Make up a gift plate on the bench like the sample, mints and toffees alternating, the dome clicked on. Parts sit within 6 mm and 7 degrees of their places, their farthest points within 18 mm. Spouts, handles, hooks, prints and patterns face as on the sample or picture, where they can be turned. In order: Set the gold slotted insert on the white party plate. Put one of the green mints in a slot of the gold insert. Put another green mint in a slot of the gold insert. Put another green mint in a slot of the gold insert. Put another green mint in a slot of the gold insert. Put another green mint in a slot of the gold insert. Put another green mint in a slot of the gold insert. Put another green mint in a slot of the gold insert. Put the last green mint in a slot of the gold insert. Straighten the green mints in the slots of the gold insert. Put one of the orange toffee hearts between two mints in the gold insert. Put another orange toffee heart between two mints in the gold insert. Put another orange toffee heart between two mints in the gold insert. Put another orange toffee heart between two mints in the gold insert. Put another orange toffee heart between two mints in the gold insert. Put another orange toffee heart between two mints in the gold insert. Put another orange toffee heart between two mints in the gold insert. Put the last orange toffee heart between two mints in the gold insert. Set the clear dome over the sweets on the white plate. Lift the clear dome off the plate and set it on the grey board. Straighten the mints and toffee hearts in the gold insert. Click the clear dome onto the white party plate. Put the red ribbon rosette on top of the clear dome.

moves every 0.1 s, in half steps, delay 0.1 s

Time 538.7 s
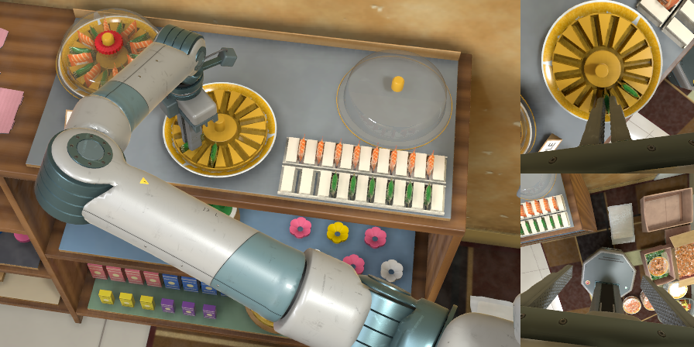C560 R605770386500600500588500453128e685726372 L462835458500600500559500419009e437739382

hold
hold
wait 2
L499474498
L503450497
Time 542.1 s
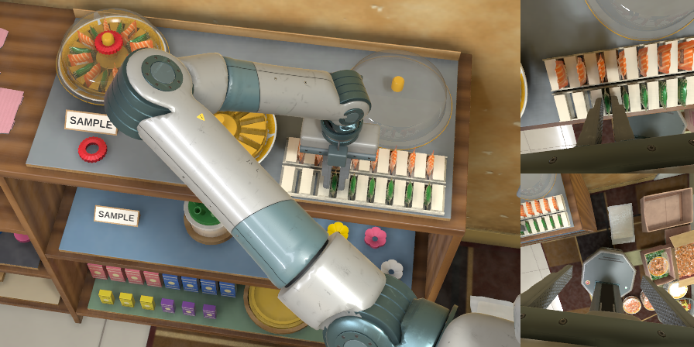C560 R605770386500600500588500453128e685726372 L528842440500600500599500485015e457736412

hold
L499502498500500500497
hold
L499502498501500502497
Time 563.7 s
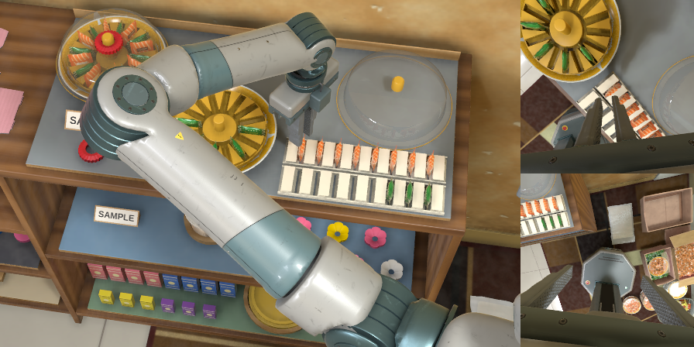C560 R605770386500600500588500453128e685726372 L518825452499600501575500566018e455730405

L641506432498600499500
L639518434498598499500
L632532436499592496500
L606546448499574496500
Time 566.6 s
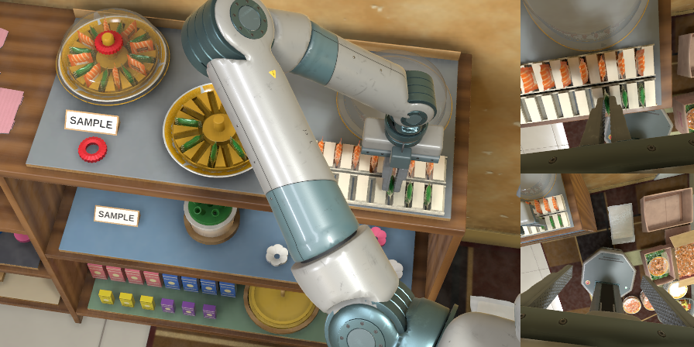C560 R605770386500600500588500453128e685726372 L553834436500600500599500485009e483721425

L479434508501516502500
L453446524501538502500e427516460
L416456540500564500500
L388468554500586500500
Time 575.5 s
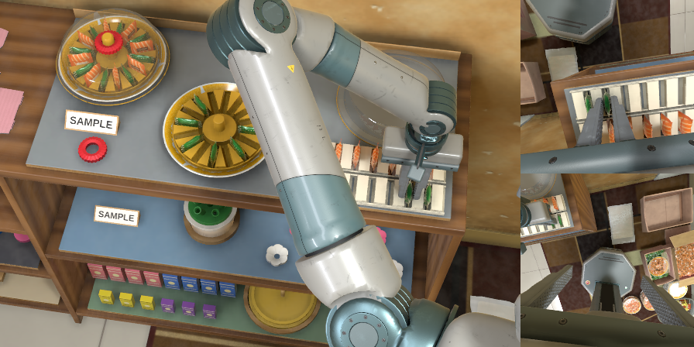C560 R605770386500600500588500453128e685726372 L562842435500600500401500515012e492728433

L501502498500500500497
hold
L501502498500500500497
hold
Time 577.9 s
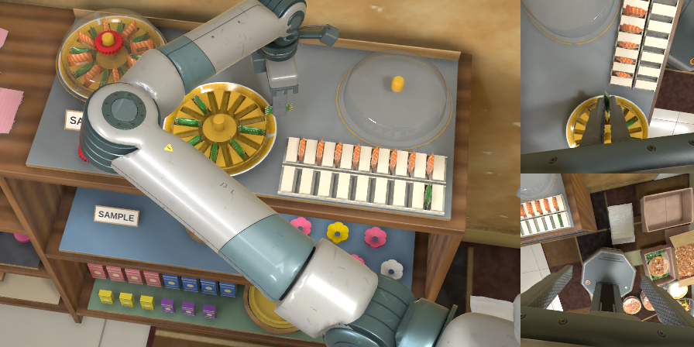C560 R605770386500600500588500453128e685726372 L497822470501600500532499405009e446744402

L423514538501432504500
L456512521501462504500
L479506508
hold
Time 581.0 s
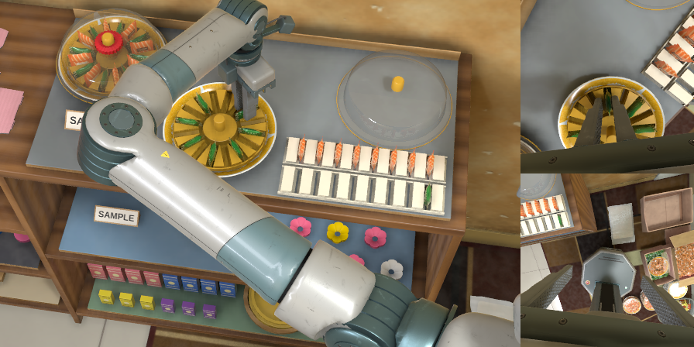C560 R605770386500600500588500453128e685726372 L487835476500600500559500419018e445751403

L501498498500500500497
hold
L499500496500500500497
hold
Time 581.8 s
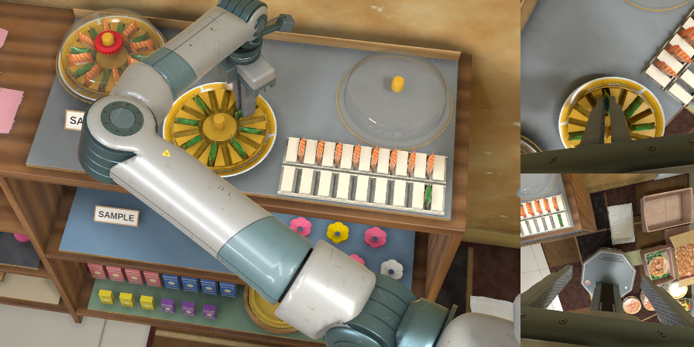C560 R605770386500600500588500453128e685726372 L487835476500600500559500419009e445751404

hold
hold
hold
hold
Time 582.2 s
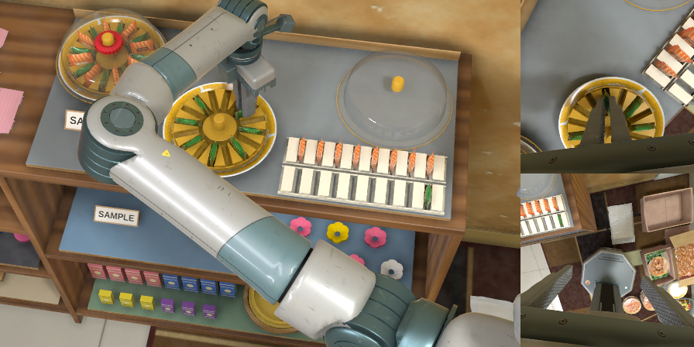C560 R605770386500600500588500453128e685726372 L487835476500600500559500419009e445751403

L501500496500500500509
hold
hold
hold
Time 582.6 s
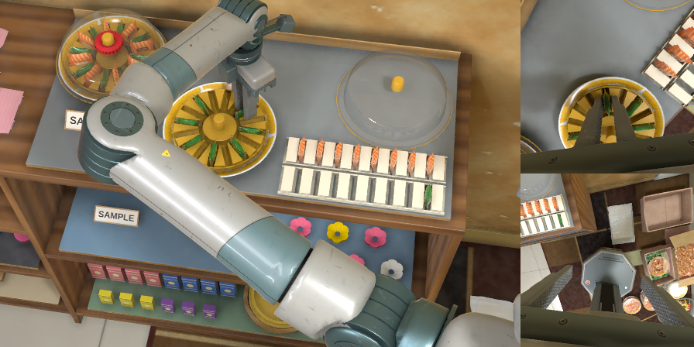C560 R605770386500600500588500453128e685726372 L487835476500600500559500419018e445751403

hold
hold
hold
hold
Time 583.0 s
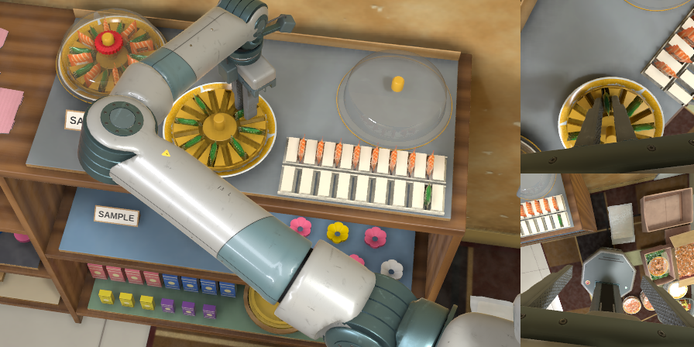C560 R605770386500600500588500453128e685726372 L487835476500600500559500419018e445751403

L499498496
hold
hold
hold
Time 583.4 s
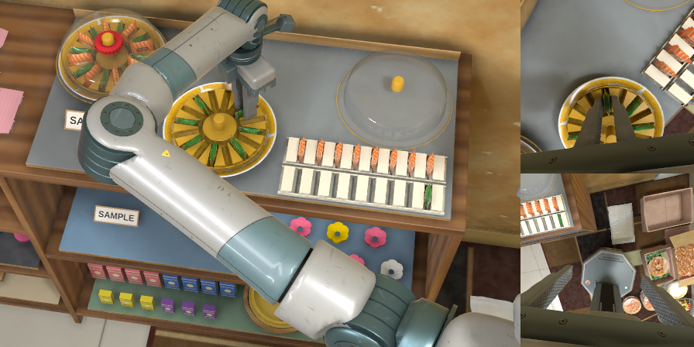C560 R605770386500600500588500453128e685726372 L487835476500600500559500419018e445751403

L501474496
L503452495
L516444489502496499500
L535456478500490500500
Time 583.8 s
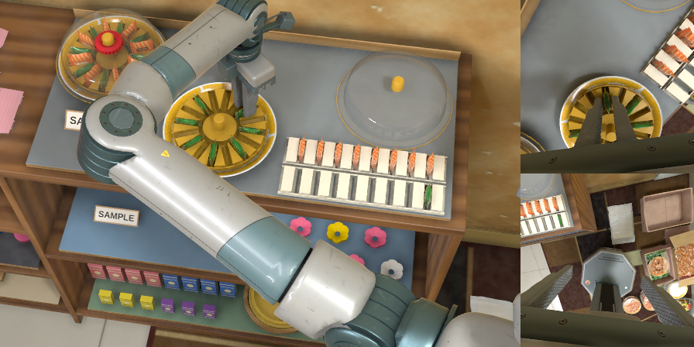C560 R604770386500600500588500453128e685726372 L487830476500600500559500419018e445748402

L574470459500480500500
L608480441500470500500
L637488424500462500500
L650494419500460500500
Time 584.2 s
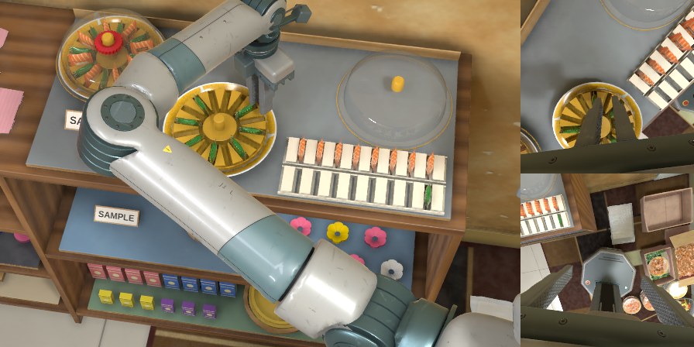C560 R604770386500600500588500453128e685726372 L497825471500600500566500425018e447744403

L655498415500458500500
L655502415499458498500
L657502415499458498500
L657502415499458496500
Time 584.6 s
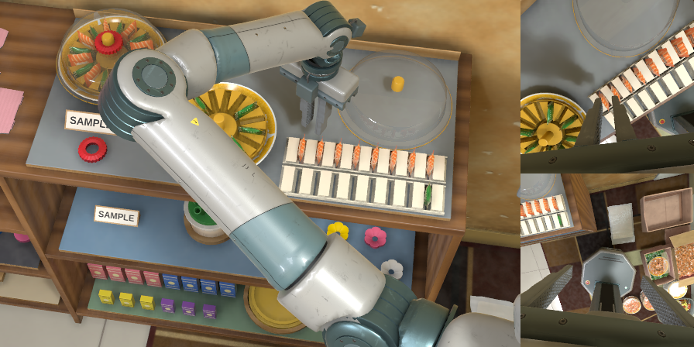C560 R605770386500600500588500453128e685726372 L525824457499600501584502445018e463726412

L657502415499458496500
L657504415499458496500
L653516418499458496500e646446553
L646530420499460498500e628494566
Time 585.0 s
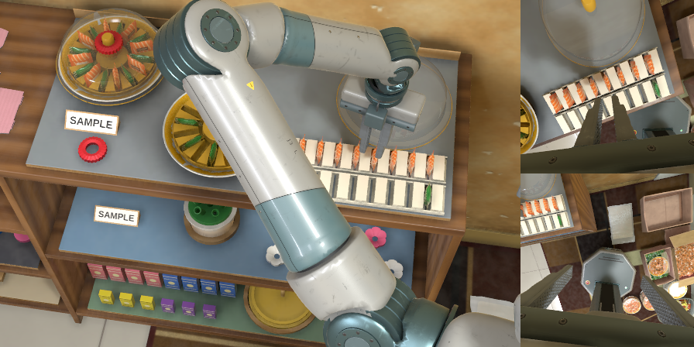C560 R605770386500600500588500453128e685726372 L547825445499600501593501464018e480715418

L617546436499468496500e592538570
L585556453499478496500e565552563
L547558474499488496500e542546546
L521556488
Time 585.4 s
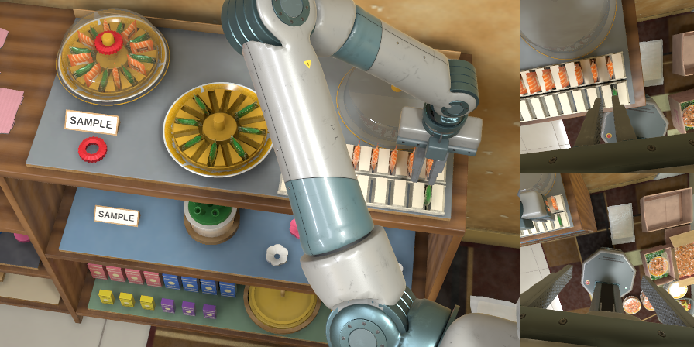C560 R605770386500600500588500453128e685726372 L569832434499600500599501484018e501718431

L509548493
L503542497
L501532498
L501524498
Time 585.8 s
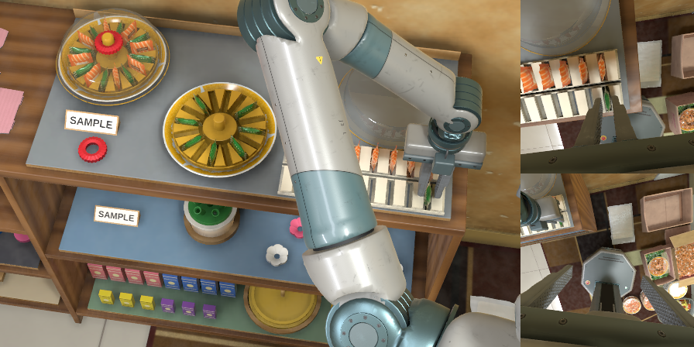C560 R604770386500600500588500453128e685726372 L570839433500600500599500485018e503721434

hold
hold
hold
hold
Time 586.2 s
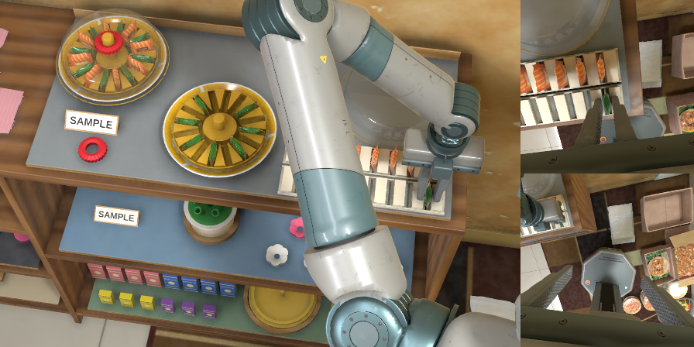C560 R605770386500600500588500453128e685726372 L570842433500600500599500485018e504723435

L499502498500500500497
hold
L499502498500500500497
L501500498
L501500498500500500497
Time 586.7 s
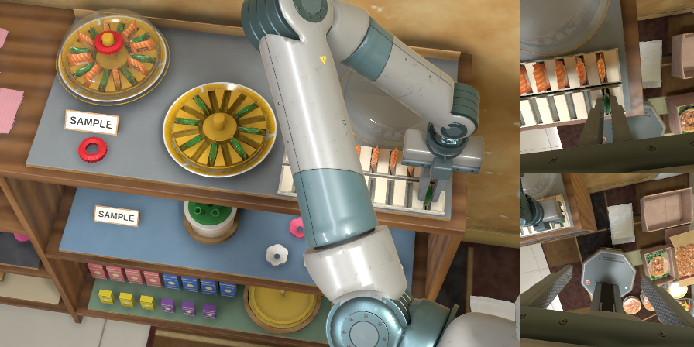C560 R605770386500600500588500453128e685726372 L570842433500600500599500485012e504723435

hold
L501500498502500499497
hold
L501488498
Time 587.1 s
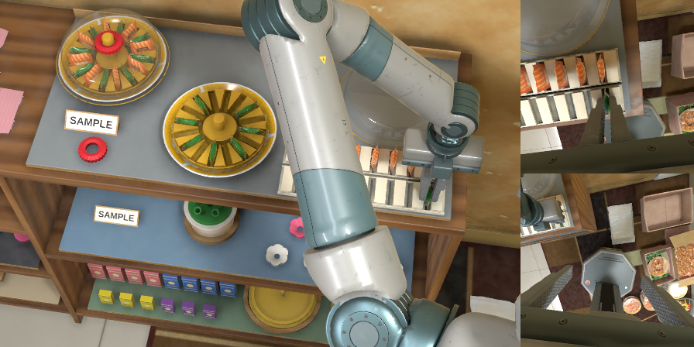C560 R605770386500600500588500453128e685726372 L570842433500600500599500485009e504723435

L501466498
L501442498
L499426496
L492426500500506500500
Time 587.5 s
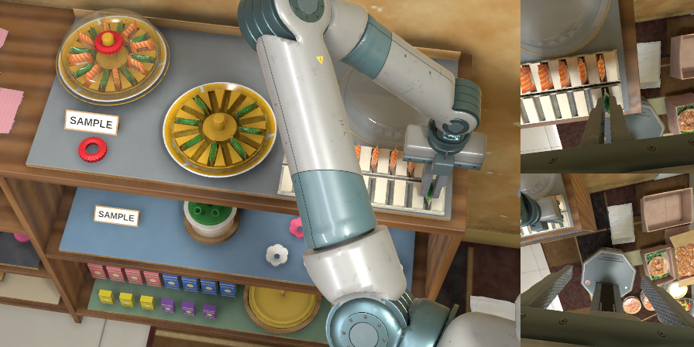C560 R605770386500600500588500453128e685726372 L570836433500600501599500485009e501718432

L479436508499518502500
L456448521499542502500e424510473
L429458536501570502500e392538472
L406468549500594500500e367570471
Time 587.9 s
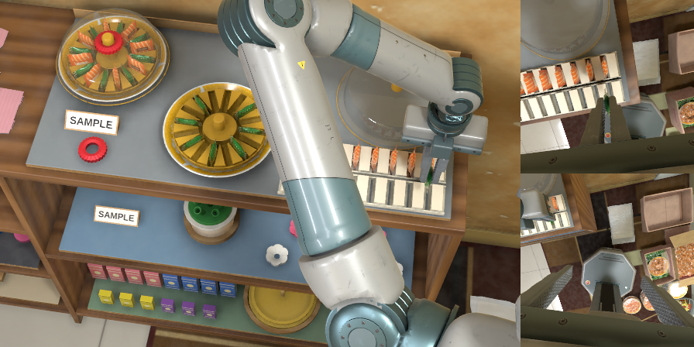C560 R605770386500600500588500453128e685726372 L566825435500600500596500472009e490718427

L391480555500606500500e366582465
L385492557501610502500e378586464
L387498557501610502500e394584461
L389502556501610502500
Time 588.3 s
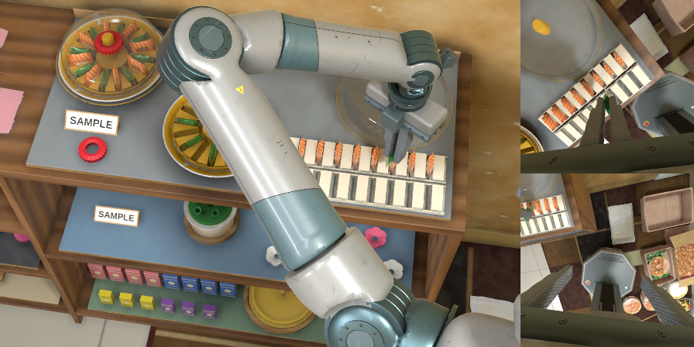C560 R604770386500600500588500453128e685726372 L548821445501600500564499423009e468733420

L390502558501608502500
L390502558502608501500
L390502558502608501500
L389502556503608503500
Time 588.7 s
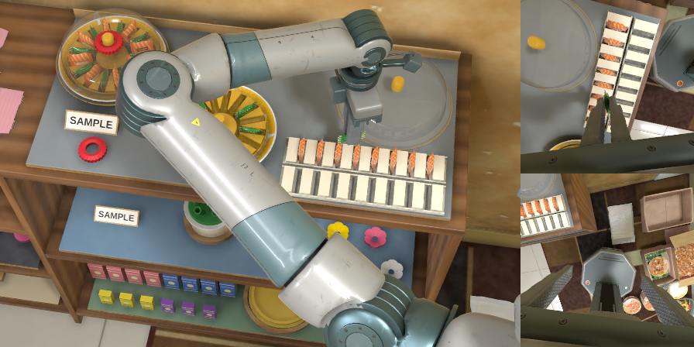C560 R605770386500600500588500453128e685726372 L532821453501600499515499401009e457743415

L389500556503608503500
L390500558503608503500
L390500558502608501500
L390500558501606502500
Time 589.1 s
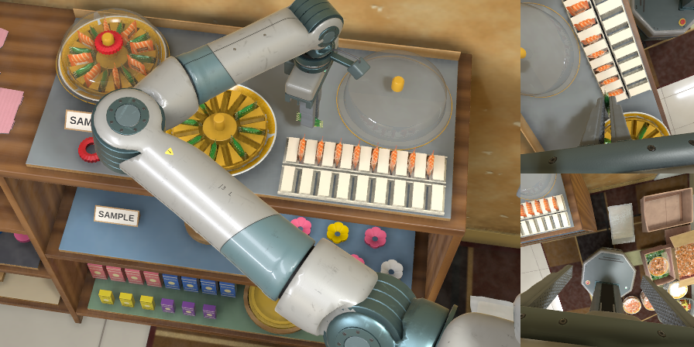C560 R605770386500600500588500453128e685726372 L512821464501600500448500415009e446758407

L389500556501606504500
L390502558503606503500
L391504557503608503500
L391508557502606501500
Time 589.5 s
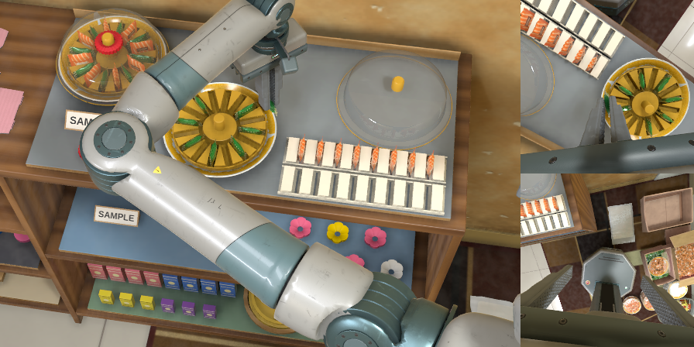C560 R605770386500600500588500453128e685726372 L493822473501600499408501460009e444764404

L405512547502592501500
L427514537502570501500
L454510521503544503500
L478504510
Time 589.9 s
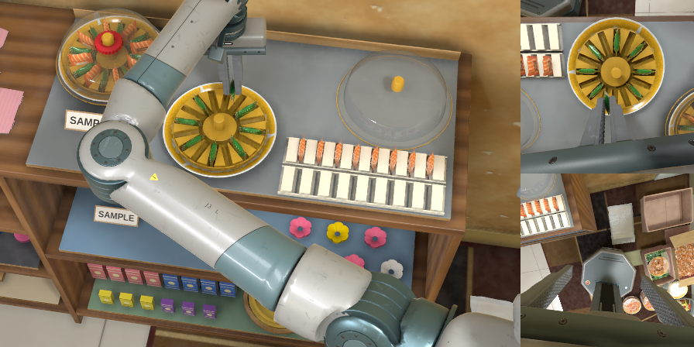C560 R604770386500600500588500453128e685726372 L479824481501600499400501509009e443766403

hold
L498500501
hold
hold
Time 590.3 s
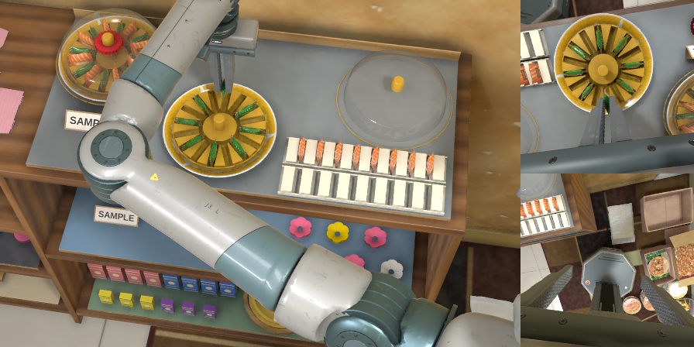C560 R605770386500600500588500453128e685726372 L477824482500600500401500515009e443766403

hold
L502524499500502500500
L504548501
L504558501
L502550499500502500500
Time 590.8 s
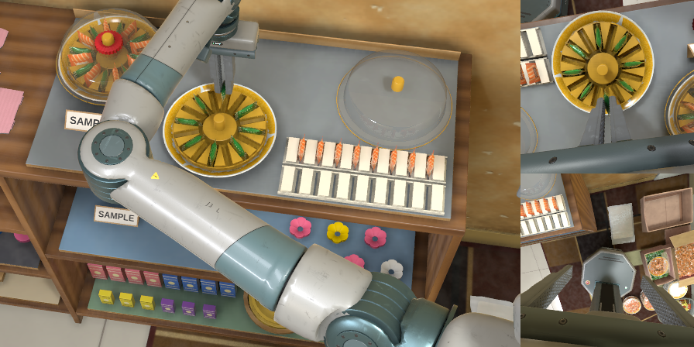C560 R605770386500600500588500453128e685726372 L477827482500600500401500515009e443766404

L501532498
L501522496
hold
hold
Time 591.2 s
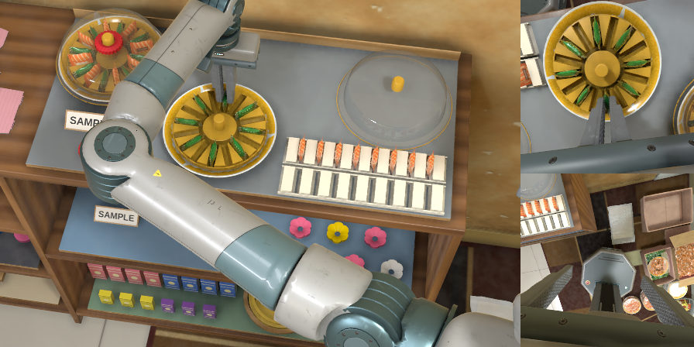C560 R605770386500600500588500453128e685726372 L477834482500600500401500516009e443767404

L501502498
L501502498500500500509
hold
L499500498
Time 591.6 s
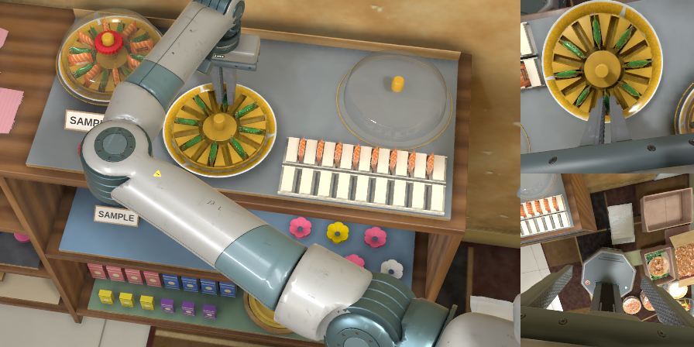C560 R605770386500600500588500453128e685726372 L477835482500600500401500516018e443766404

hold
hold
hold
L501474496
L499450496500498500500e500494500
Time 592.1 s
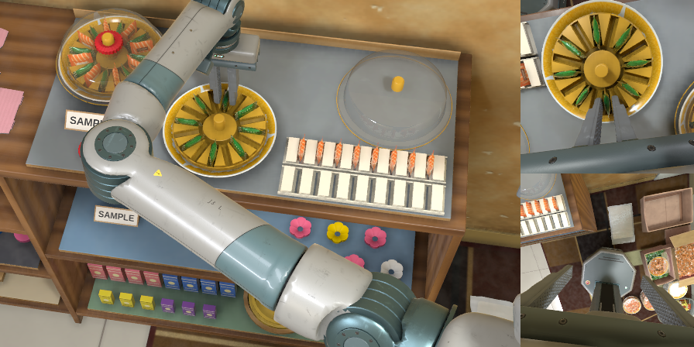C560 R605770386500600500588500453128e685726372 L477834482500600500401500516018e443766404

L495442495500490500500
L488454493500474500500
L475470491500448500500
L464480489500424500500
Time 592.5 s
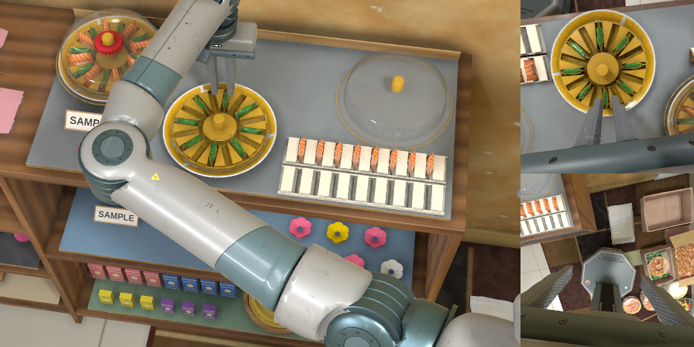C560 R605770386500600500588500453128e685726372 L475826482500600500400500504018e443767403

L454490486500408500500
L452498484500404500500
L461506486500420500500
L470510490501442502500
